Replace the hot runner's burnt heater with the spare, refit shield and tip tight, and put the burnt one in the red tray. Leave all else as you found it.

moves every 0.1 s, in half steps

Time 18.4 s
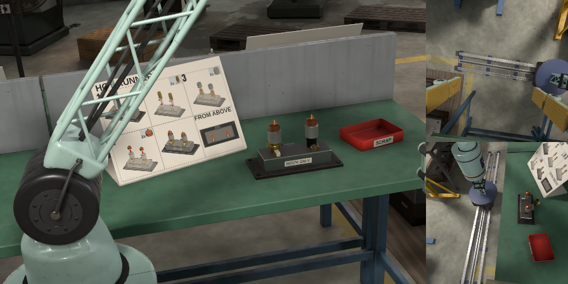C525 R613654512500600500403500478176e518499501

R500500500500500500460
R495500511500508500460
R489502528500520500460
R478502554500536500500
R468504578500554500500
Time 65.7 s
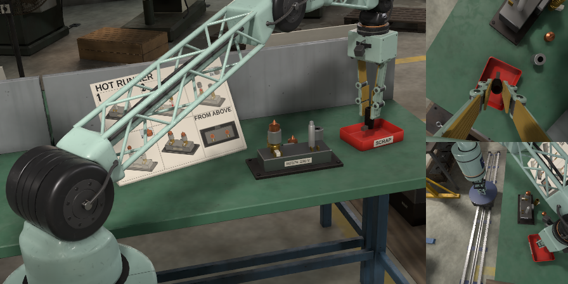C525 R604684692500600500435500576027e526580605

R500512500
R500528500
R500540500
R500538500
R500530500
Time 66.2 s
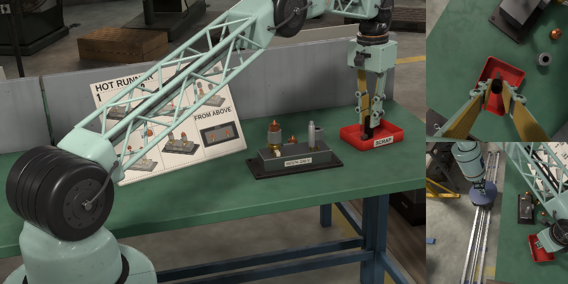C525 R604692692500600500435500576027e527583605

R500524500500500500518
R501512498
hold
hold
hold
hold
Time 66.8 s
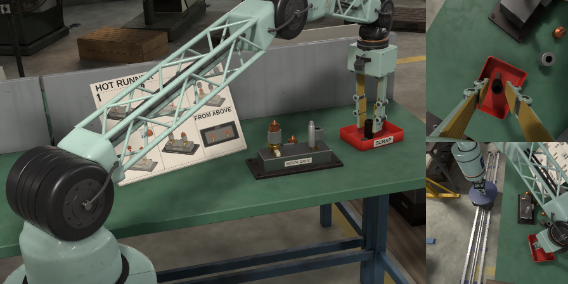C525 R604695692500600500435500576046e527585606

R498484499500500500504
R498462499500502500500
R497432501500512500500
R496416500500526500500
R482406497500536500500
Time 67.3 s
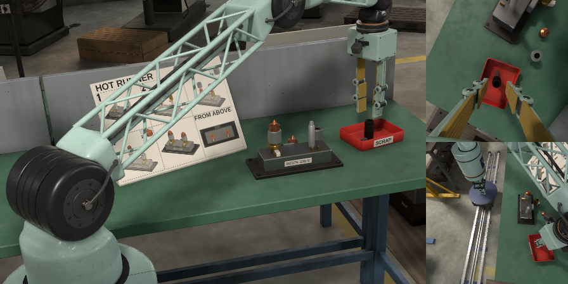C525 R603680691501600501446500584050e526578604

R464404492499540502500
R444412490499542502500
R426428485497542501500
R413444481497542501500
R404458480497542501500
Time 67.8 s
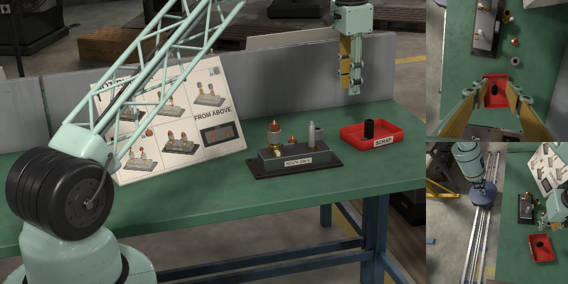C525 R586661688501600501482499598050e514551599

R399472478499544502500
R395484481498542504500
R396492479498542504500
R394496478498542504500
R394498478497542503500
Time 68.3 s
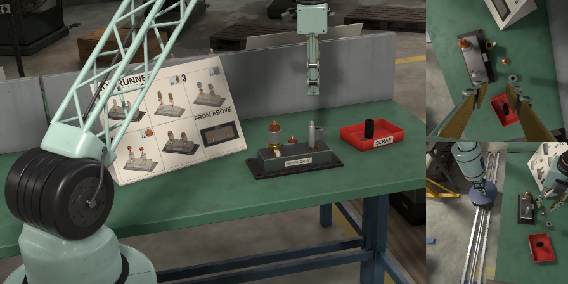C525 R558658682502600501522498598050e496528592

R396500479497542503500
R398510480498542506500
R403522479498542504500
R420550484498542504500
R437576489498542504500
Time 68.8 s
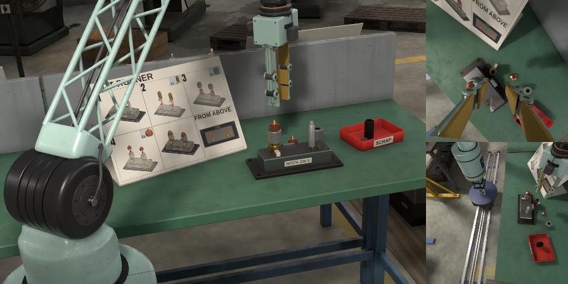C525 R535663677502600501555498583050e482517590

R462590493498540504500
R476588495498536504500
R491572496498528504500
R498548499501520503500
R500524500502510501500
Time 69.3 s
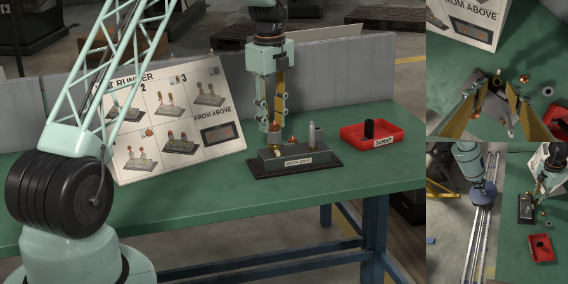C525 R529684676500600499578500562049e484524596

hold
hold
hold
R500514500500506500493
R499528502500510500500
